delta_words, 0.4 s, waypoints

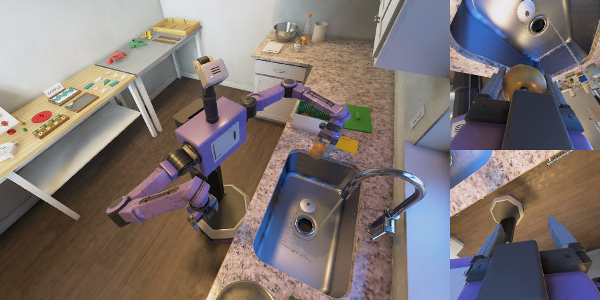R -134 785 321, 0 100 0, -68 0 -74, 94. L 448 893 710, -37 81 -46, 29 -36 -88, 78. Base. Camera 1945, -6 76 64, 100 7 0

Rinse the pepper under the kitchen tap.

R right 0 tipaway 0 L left 7 down 33 near 131 tipnear 17 ccw 16 tipleft 28 close 6 B500500500
